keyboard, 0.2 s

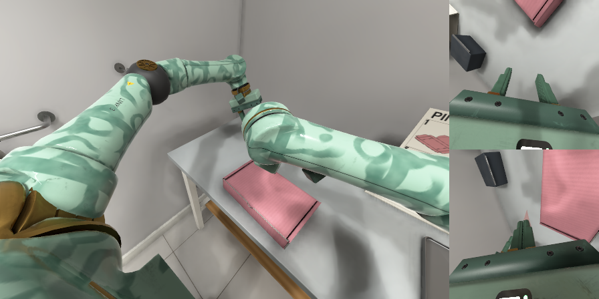R 150 270 309, 40 69 61, -45 72 -53, 0. L 118 311 532, 42 90 -15, -84 44 32, 50. Base. Head 38 40. Camera 453, 0 65 76, 100 0 0

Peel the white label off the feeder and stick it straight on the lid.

R> d6 r1 s48 i1 e7 j1
